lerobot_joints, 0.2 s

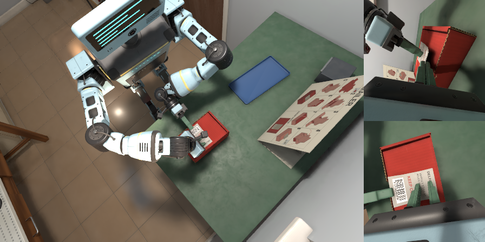R joints 127 19 -99 71 117 -67 -44, 604 -19 96, -1 44 -90, 100 2 0, 19. L joints 127 5 -112 118 25 -103 29, 518 -15 101, 94 3 -35, -35 -1 -94, 0. Torso joints 369. Base. Camera 797 -93 966, -36 7 -93, 58 80 -16
{"right_j1.pos": 127.3, "right_j2.pos": 18.9, "right_j3.pos": -98.9, "right_j4.pos": 71.1, "right_j5.pos": 116.7, "right_j6.pos": -66.9, "right_j7.pos": -44.0, "right_grip.pos": 17, "left_j1.pos": 126.7, "left_j2.pos": 5.0, "left_j3.pos": -111.7, "left_j4.pos": 117.9, "left_j5.pos": 24.8, "left_j6.pos": -103.1, "left_j7.pos": 29.3, "left_grip.pos": 0, "t1.pos": 369.3, "forward.pos": 0.0, "left.pos": 0.0, "turn_left.pos": 0.0}

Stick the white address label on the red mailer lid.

{"right_j1.pos": 126.8, "right_j2.pos": 18.7, "right_j3.pos": -99.2, "right_j4.pos": 71.0, "right_j5.pos": 116.5, "right_j6.pos": -66.7, "right_j7.pos": -44.1, "right_grip.pos": 17, "left_j1.pos": 126.7, "left_j2.pos": 5.0, "left_j3.pos": -111.7, "left_j4.pos": 118.0, "left_j5.pos": 24.8, "left_j6.pos": -103.2, "left_j7.pos": 29.3, "left_grip.pos": 14, "t1.pos": 369.0, "forward.pos": 0.0, "left.pos": 0.0, "turn_left.pos": 0.0}
